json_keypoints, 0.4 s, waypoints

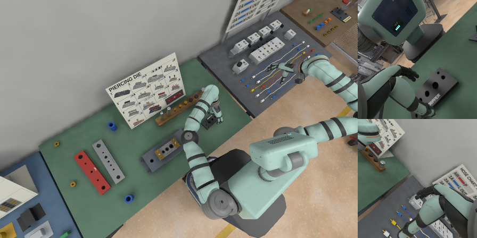R 376 -441 1123, 0 0 -100, 100 0 0, 81, tips 13 -10 103, 20 89 104, 5 90 105. L 420 -111 894, 0 0 -100, 100 8 0, 72, tips 13 3 104, 20 -81 105, 6 -81 105. Base. Camera 294 352 1844, 24 -28 -93, -60 -80 8
{"right": {"points": [376.1, -440.7, 1243.1, 325.7, -440.6, 1123.1, 426.3, -440.6, 1123.0], "thumb": [12.6, -10.3, 103.3], "index": [19.9, 88.9, 104.3], "middle": [5.3, 89.6, 105.3]}, "left": {"points": [419.8, -111.6, 1014.4, 465.6, -107.6, 894.4, 373.9, -115.3, 894.4], "thumb": [12.8, 3.3, 104.1], "index": [20.1, -81.2, 105.1], "middle": [5.7, -81.3, 104.9]}, "base": [0.0, 0.0, 0.000]}

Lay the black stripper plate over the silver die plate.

{"right": {"points": [375.5, -440.2, 1242.4, 325.1, -439.9, 1122.4, 425.7, -439.9, 1122.3], "index": [20.0, 88.9, 104.3], "middle": [5.4, 89.6, 105.3]}, "left": {"points": [419.9, -112.0, 1004.4, 465.6, -107.2, 884.3, 374.0, -115.7, 884.4], "thumb": [12.9, 1.8, 104.1], "index": [20.1, -80.3, 105.0], "middle": [5.7, -81.5, 104.9]}, "base": [-0.2, -0.9, 0.000]}
